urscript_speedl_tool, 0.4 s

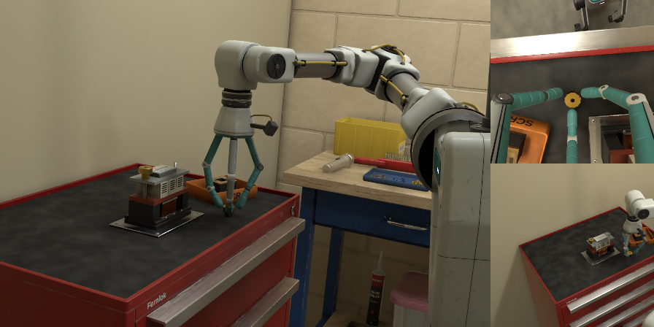R -6 366 1213, 0 100 0, -87 0 -50, 32, tips 0 -23 199, 19 11 199, -19 11 199. Base. Camera 392, 2 22 97, 100 -7 0

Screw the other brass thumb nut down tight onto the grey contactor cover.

speedl(in_tool([0.000, 0.000, 0.000, 0.00, 0.00, 0.00]), a=5)
rq_move(214)
set_thumb([0.000, 0.013, 0.000])
set_index([-0.012, -0.007, 0.000])
set_middle([0.008, -0.004, 0.000])
set_base([0.000, 0.000, 0.000])
